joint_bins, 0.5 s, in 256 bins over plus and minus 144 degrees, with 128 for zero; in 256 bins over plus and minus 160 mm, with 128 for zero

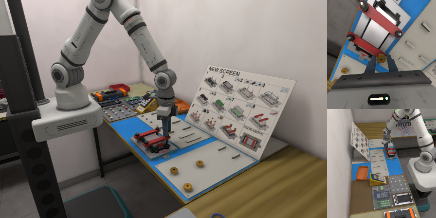R joints 55 36 113 0 31 -4, 344 -400 891, 0 0 -100, 77 63 0, 31. Torso joints 543. Base. Camera -90 -1068 1305, 49 79 -37, 84 -54 -3

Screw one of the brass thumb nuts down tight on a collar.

128 128 128 127 128 75 73 128 128 128 128
